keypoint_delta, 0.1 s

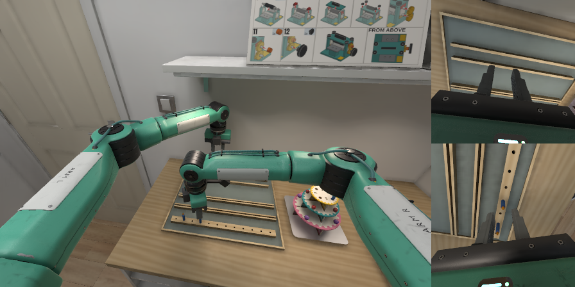R -60 521 353, 0 100 -1, 23 -1 -97, 30. L 11 466 615, 1 100 0, 99 -1 -13, 30. Base. Camera 613, 0 55 83, 100 0 0

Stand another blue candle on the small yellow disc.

R500508500500500500500501500 L501500500499500500499500500 B500500500
